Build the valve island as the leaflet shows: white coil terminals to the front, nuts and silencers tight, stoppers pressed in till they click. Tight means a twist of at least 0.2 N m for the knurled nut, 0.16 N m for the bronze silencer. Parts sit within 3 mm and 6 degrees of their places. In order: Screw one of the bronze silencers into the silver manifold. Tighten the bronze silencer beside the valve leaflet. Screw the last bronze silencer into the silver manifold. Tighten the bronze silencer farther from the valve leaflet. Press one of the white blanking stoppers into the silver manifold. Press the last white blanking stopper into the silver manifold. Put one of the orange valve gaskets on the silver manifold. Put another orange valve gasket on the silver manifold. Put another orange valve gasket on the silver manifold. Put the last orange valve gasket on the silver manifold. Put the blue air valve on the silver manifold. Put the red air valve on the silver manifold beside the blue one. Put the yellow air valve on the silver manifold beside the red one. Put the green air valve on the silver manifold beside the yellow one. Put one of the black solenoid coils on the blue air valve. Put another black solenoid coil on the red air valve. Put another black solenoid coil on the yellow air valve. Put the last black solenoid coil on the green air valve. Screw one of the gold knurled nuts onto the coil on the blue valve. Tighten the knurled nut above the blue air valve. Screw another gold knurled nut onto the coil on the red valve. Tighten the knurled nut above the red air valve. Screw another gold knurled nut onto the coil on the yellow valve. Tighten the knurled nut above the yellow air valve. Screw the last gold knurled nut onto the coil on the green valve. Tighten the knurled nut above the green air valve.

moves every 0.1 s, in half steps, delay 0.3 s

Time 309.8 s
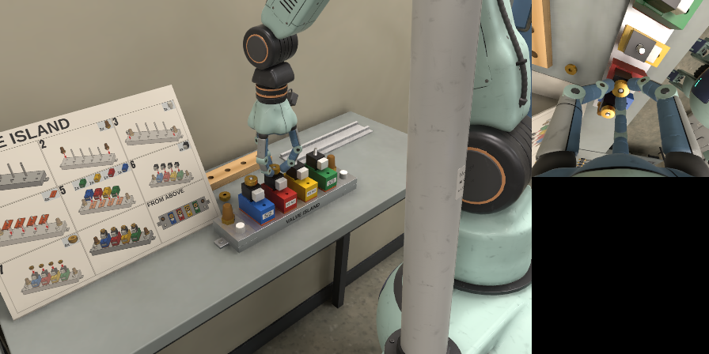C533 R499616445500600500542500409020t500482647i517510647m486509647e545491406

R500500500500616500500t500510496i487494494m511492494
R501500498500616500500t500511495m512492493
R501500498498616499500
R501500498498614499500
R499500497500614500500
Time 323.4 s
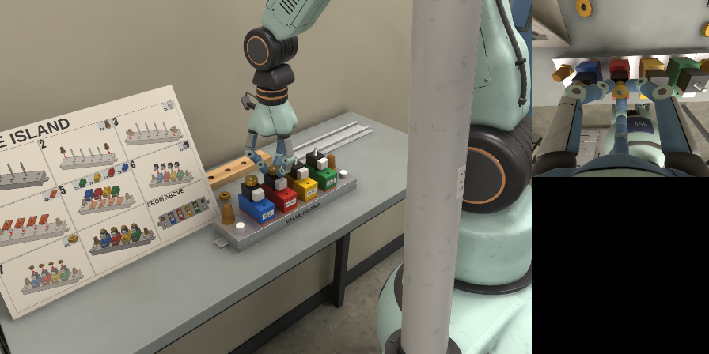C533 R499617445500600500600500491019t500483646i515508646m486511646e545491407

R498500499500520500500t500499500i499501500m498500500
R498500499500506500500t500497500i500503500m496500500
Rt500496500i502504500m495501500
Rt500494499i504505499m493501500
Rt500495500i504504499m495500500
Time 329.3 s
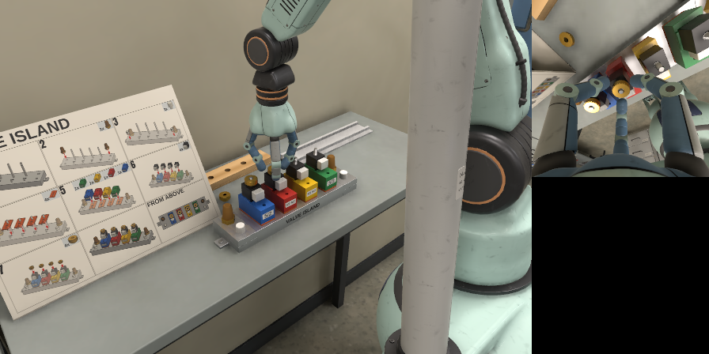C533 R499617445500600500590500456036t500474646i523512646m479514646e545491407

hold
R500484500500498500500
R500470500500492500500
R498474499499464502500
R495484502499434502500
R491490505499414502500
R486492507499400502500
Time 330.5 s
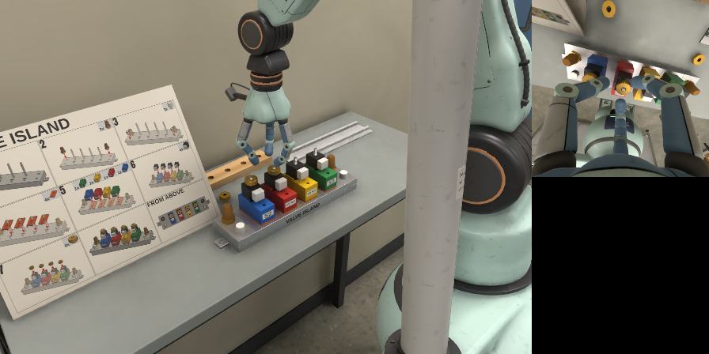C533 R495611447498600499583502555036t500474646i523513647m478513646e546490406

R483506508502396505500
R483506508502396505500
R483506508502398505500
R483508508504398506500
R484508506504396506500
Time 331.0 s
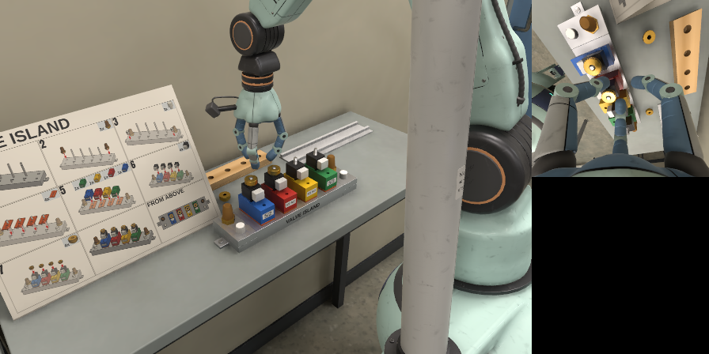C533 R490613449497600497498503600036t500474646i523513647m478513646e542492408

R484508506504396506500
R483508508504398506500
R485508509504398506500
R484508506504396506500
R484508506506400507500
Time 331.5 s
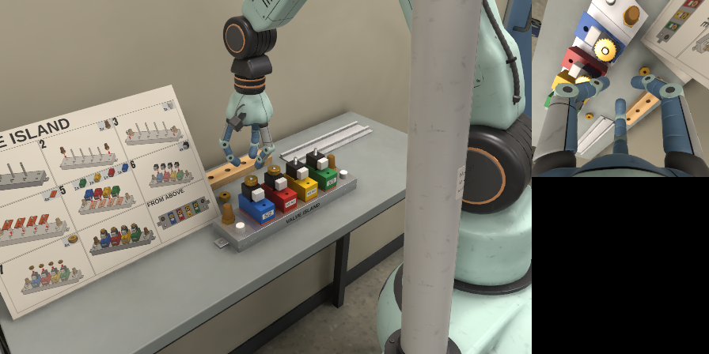C533 R486615451495600496416498555036t500474646i523513647m478513646e539495411

R486508507506402507500
R486508507506404507500
R481512509506414507500
R460532517503446503500
R439552525502478501500
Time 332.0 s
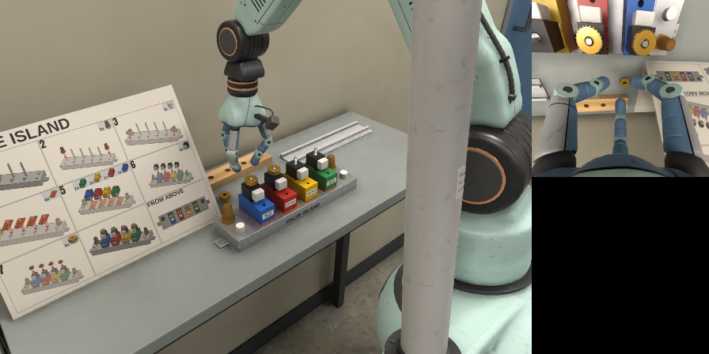C533 R482617453493600495408492462036t500474646i523513647m478513646e536497414

R449560521
R475556511
R494538504
R500524500
R500512500
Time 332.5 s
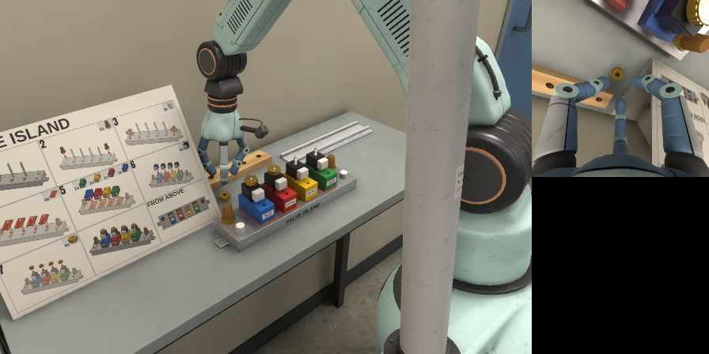C533 R471630457494600494421491440036t500474646i523513647m478513646e524507422

R500504500
hold
hold
hold
R502512501
R502524501
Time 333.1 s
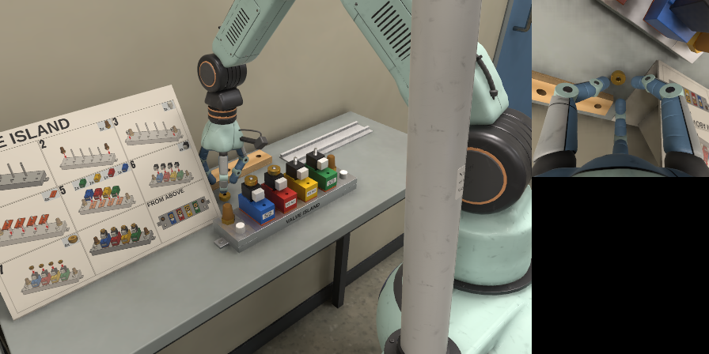C533 R471633457493600495420491440036t500474646i523513647m478513646e523509423

R501532503
R502532501
R500524500
R500516500
R500508500
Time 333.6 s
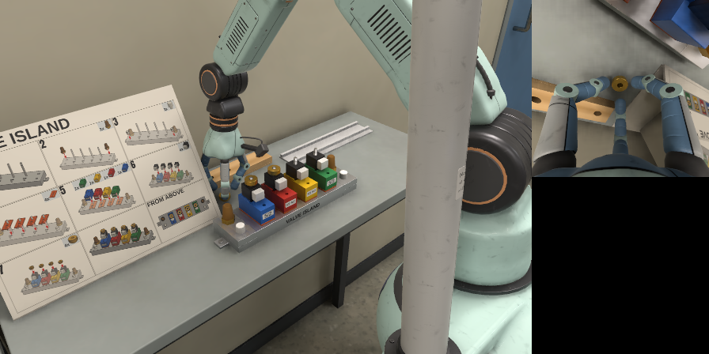C533 R471639458493600494420491440036t500474646i523513647m478513646e521512425

hold
hold
Rt500504500i495498500m503498500
hold
Rt500504500i495498500m503498500
Rt500504500i495497500m504498500
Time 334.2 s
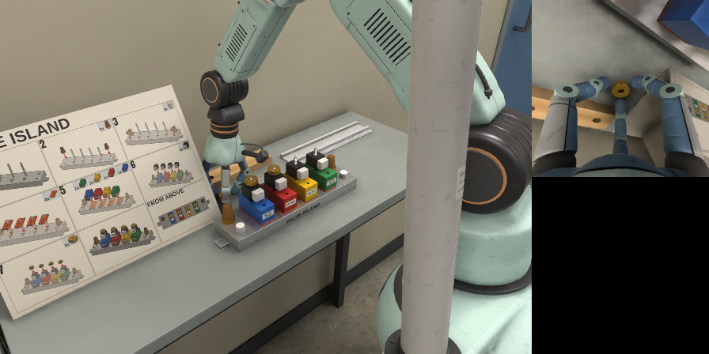C533 R471642458493600494420491440034t500475646i522513647m479513646e520513426

Rt500504500i496497500m504498500
Rt500504500i495497500m504498500
Rt500499500i499499499m501499500
Rt500503499i495497497m504498498
Rt500506497i491495495m508495496
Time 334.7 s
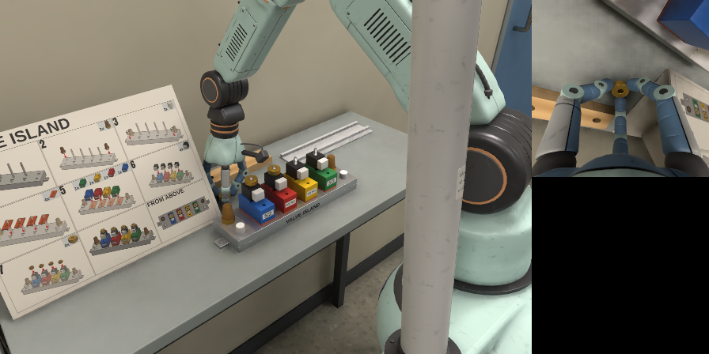C533 R471641458493600495420491440023t500481647i516510647m483510647e520513426

Rt500509496i488493494m511494494
hold
hold
Rm509495496
hold
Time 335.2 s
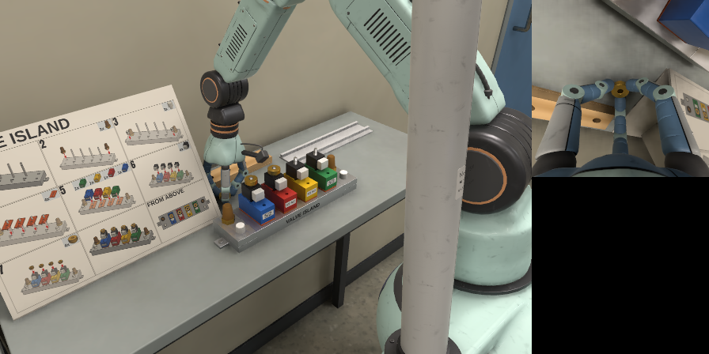C533 R471642458493600495420491440020t500481646i515509646m484509646e520513426

hold
R500498500
R500490500
R500480500
R501474498
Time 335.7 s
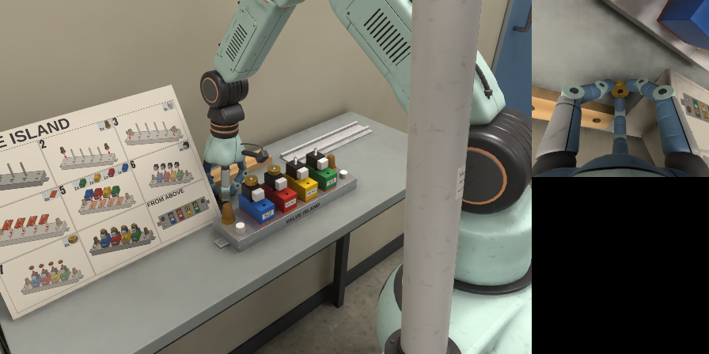C533 R471641458493600495420491440020t500481646i515509646m484509646e520513426

R501472498
R500478500i490494495m510496496
hold
hold
hold
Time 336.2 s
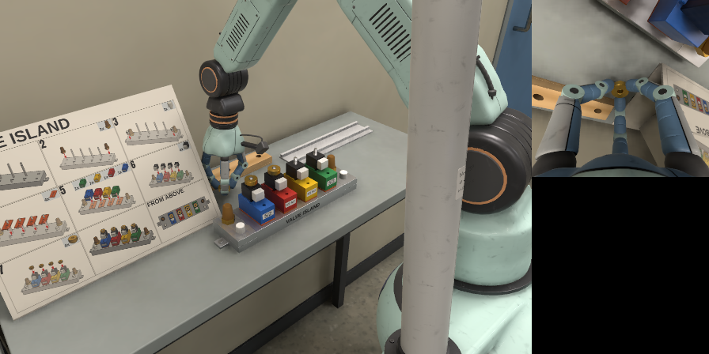C533 R471635457493600495420491440020t500481646i515509646m484509646e523510423

R509482500500484500500
R521460498501466498500
R547442497503444499500
R574434496503426499500
R593428493501416498500
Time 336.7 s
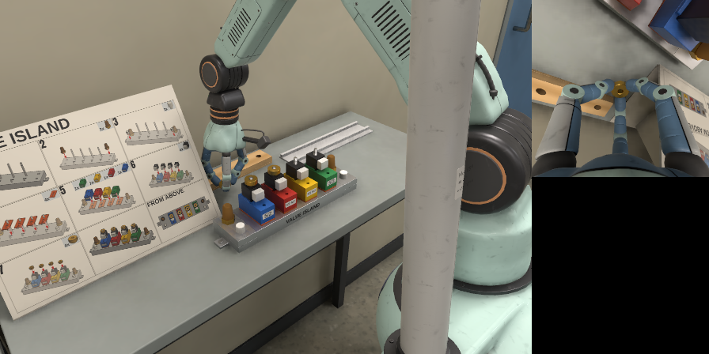C533 R473631457494600494429492430020t500481646i515509646m484509646e525507422

R602430492499412497500
R604438493498412499500
R597448493498418499500
R577472494499436497500
R552496497497454497500
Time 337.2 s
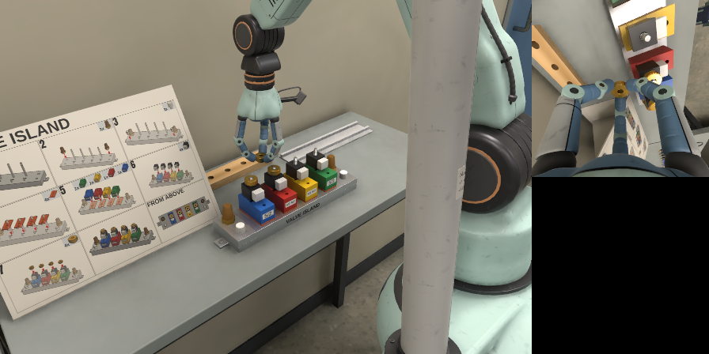C533 R498612455499600493499493400020t500481646i515509646m484509646e544493412

R525512498499474497500
R509518500
hold
R500504500498500499500
hold
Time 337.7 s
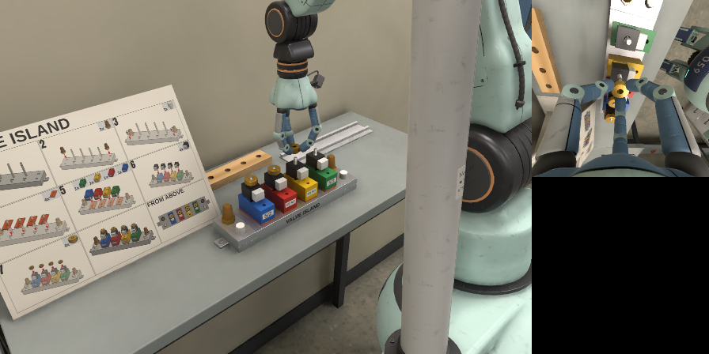C533 R511611454503600492535492407020t500481646i515509646m484509646e549490408

R500500500500500500500
hold
hold
R501504503
R501506503
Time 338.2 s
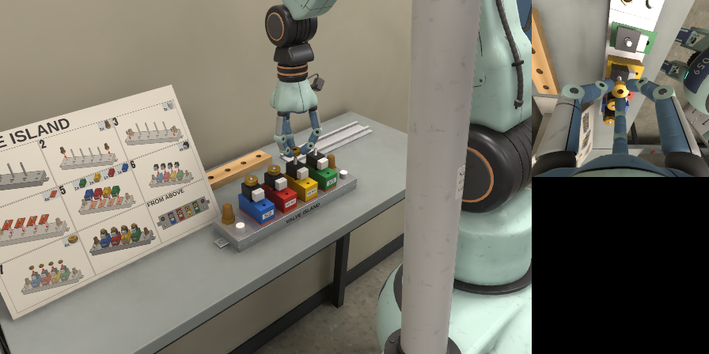C533 R511611454503600492536491407020t500481646i515509646m484509646e549490409

R501508503
R500508500i490493495m511496495
R500510500
R500510500
R500510500
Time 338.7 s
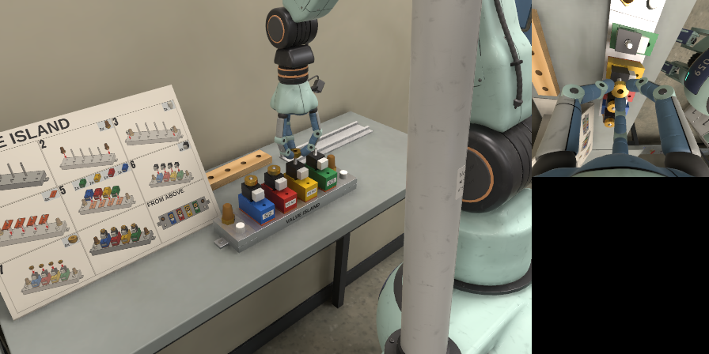C533 R511613455503600492536491407020t500481646i515509646m484509646e548491410

R500510500
R500510500
R500510500
hold
hold
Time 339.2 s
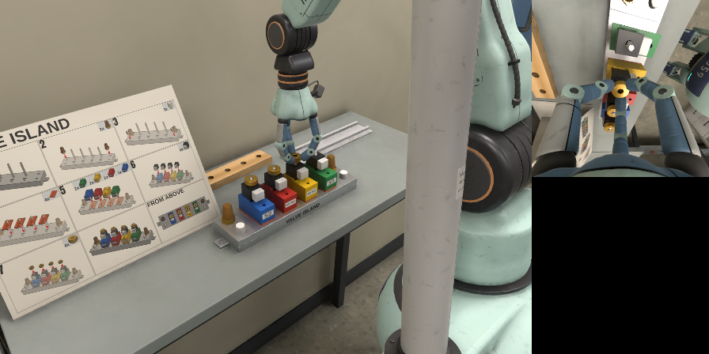C533 R511616455503600492536491407020t500481646i516508647m485509646e547492412

R501502498510528502500
R502500496518562504500i489495495m509494495
R502500496512586503500
R501500498504604502500
R501500498500614500500
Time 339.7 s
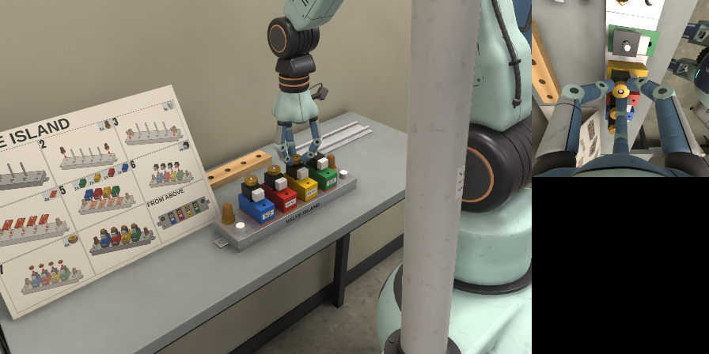C533 R511616455501600498514498401020t500481646i516508647m486510646e549491409

R501502498500614500500
R501500498500614500500
R500500500498614499500
R500502500498614499500
R501500498500614500500
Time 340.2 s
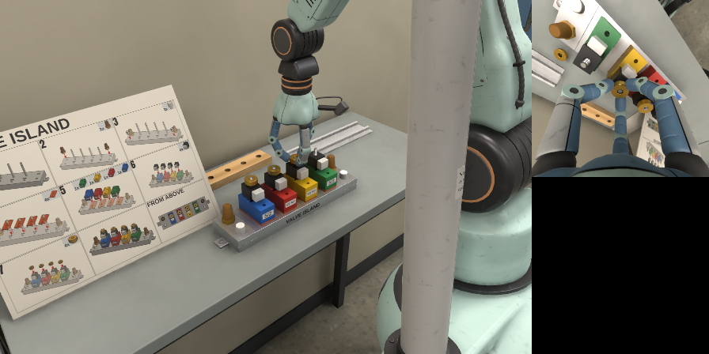C533 R511616455500600500421500438020t500481646i515508646m485509646e549490408

R501500498500614500500
R500502500500616500500
R500500500498614499500
R501500498498614499500i489497496m508493496
R501502498500616500500
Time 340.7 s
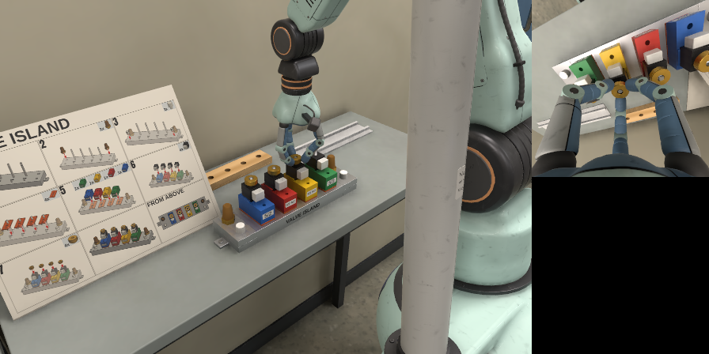C533 R511616455500600500409500541020t500481646i515508646m485510646e549490408

R501500498500614500500
R500500500500612500500
R500502500500614500500i489495495m509493495
R500502500500614500500
R503502499498614499500
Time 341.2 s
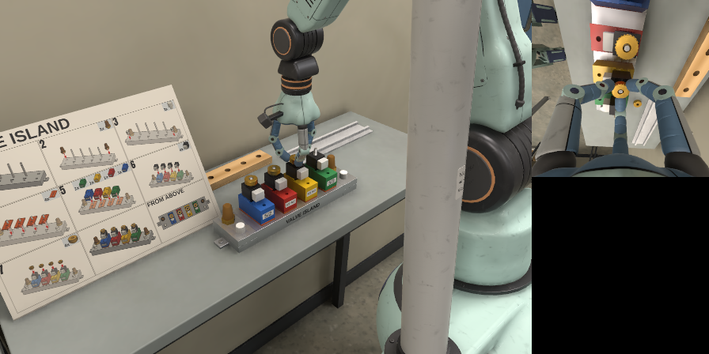C533 R511616455500600500494500600020t500482646i515509647m484509646e549490408

R501500498497614501500
R501500498500614500500
R501502498500612500500
R501502498500612500500
R501500498500614500500
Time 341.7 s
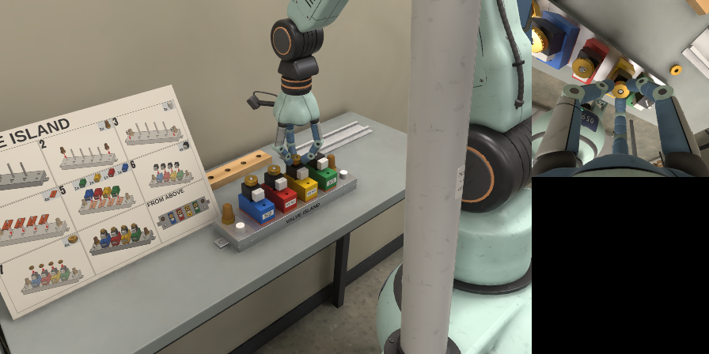C533 R511616455500600500586500551020t500482646i515509647m484509645e549490408

R501500498498608499500
R501502498498592499500
R501502498500572500500t500506497i491497496m506496497
R501500498500544500500t500502499i497499499m502499499
R500500500500516500500t500499500i501501500m499501500
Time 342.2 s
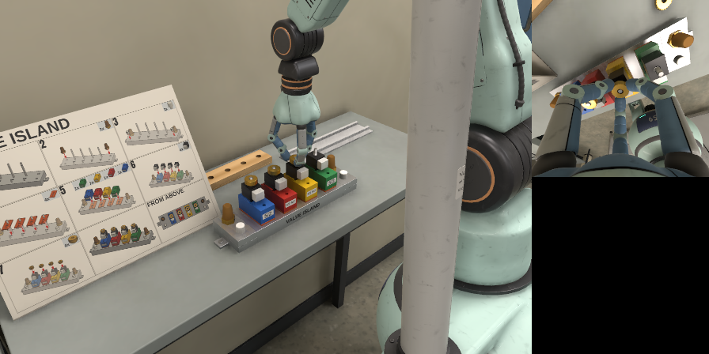C533 R511617455500600500589500454020t500481646i515508646m484509645e549490408

R498502499t500497500i503502500m497502500
Rt500496500i504503500m496502500
Rm497502500
Rt500499500i504503500
R500500500500496500500t500499500i502502500m499501501
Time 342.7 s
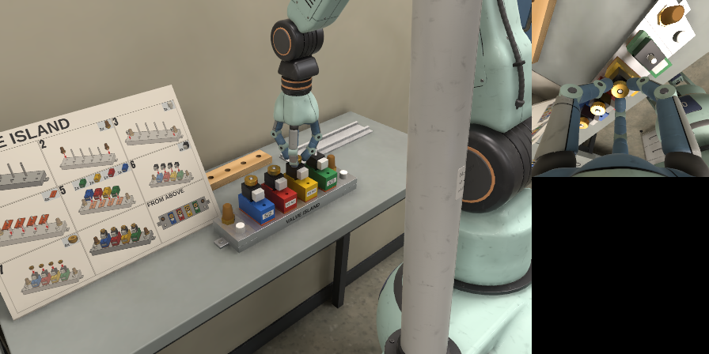C533 R511617454500600500578500437027t500478646i518510647m482510645e549490408

R500498500500472500500m499501501
R500496500500440500500m499501501
R500498500500414500500
R502500501500394500500m499500500
R500500500500386500500
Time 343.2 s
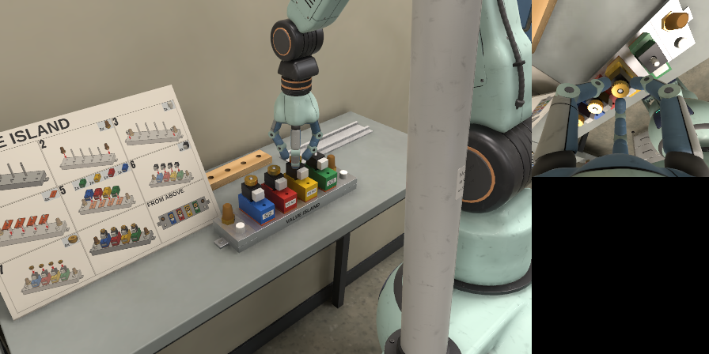C533 R511616454500600500590500456033t500476646i521512647m479512646e549490408

R500500500500384500500
R500500500500384500500
R500500500499382502500
R500500500499386502500
R500500500502386501500
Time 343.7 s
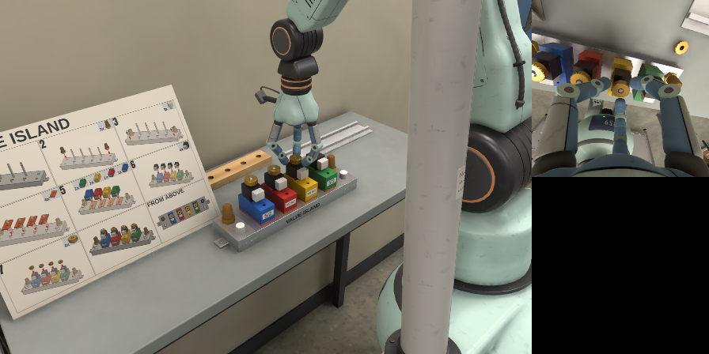C533 R511616454500600500581500558033t500475646i521512647m478512647e549490408

R500500500502384501500
R500500500500384500500
R500500500500386500500
R500500500500386500500
R500500500500384500500
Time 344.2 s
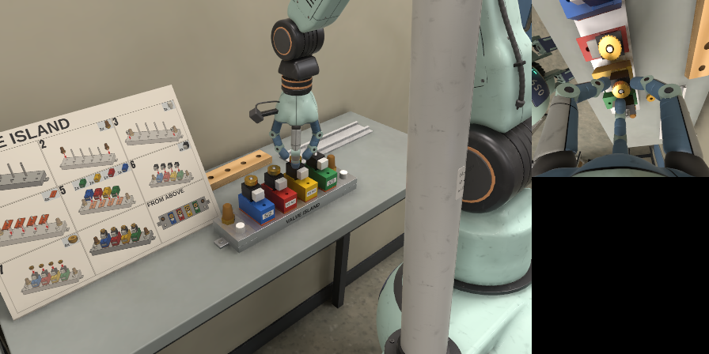C533 R511616454500600500484500599033t500475646i521512647m478512647e549490408

R499500502500384500500
R500500500500386500500
R500500500502386501500
R500500500502384501500
R500500500500384500500
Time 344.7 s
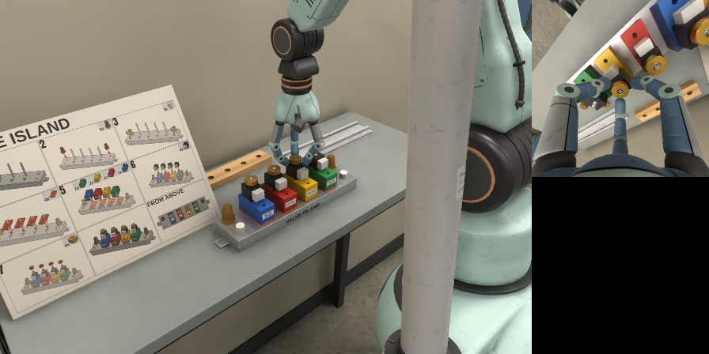C533 R511616454500600500405500531033t500475646i521512647m478512647e549490408

R500500500500384500500
R500500500502384501500
R500500500502382501500
R500500500501386498500
R500500500501386498500
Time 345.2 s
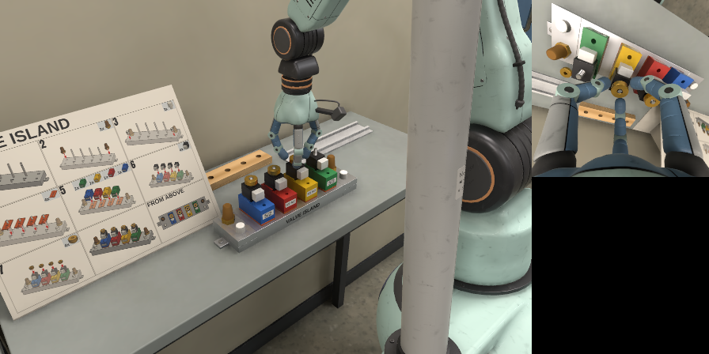C533 R511616454499600500430499428033t500475646i521512647m478512647e549490408

R500500500500390500500
R500500500500406500500
R500500500500426500500t500504500i496497500m504498500
R500500500499456502500
R500500500499484502500t500504500i496497500m504498500
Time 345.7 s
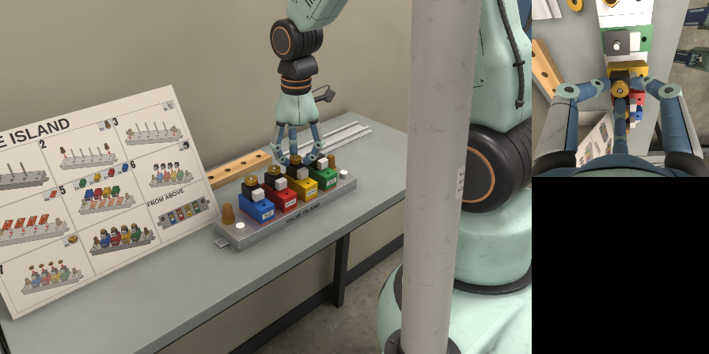C533 R511616455500600500526500404033t500475646i521512647m478512647e549490408

Rt500504500i495498500m504498500
Rt500504500i495498500m504498500
Rt500499500i499500500m504498500
Rt500501499i497498498m502499499
R500500500500504500500t500506497i492495495m507496496
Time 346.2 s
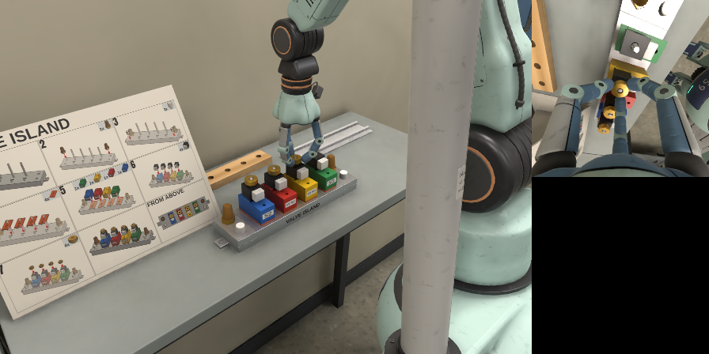C533 R511616455500600499545500411022t500481647i516510648m484509647e549490408

R500500500500530500500t500508497i490494495m508495495
R500500500500560500500
R500500500501586498500
R500500500501606498500m508494496
R500500500500614500500t500508497i489494495m509493495
R502500501500614500500t500509496i488493494m510493494
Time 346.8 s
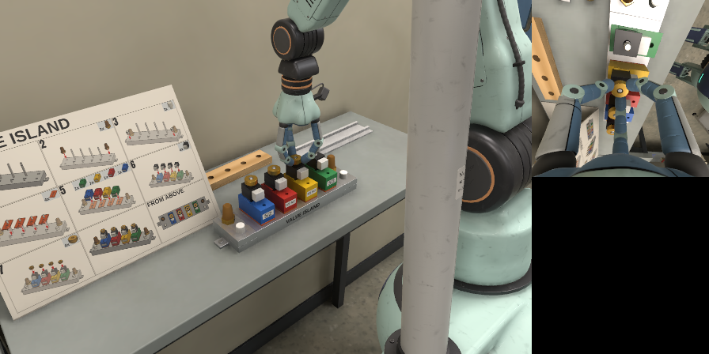C533 R511616454500600500515500401020t500481646i516509646m485509646e549490408

R502500501500616500500m511492494
R500500500500616500500
R501500498498616499500
R503500499497614501500
R503500499500614500500
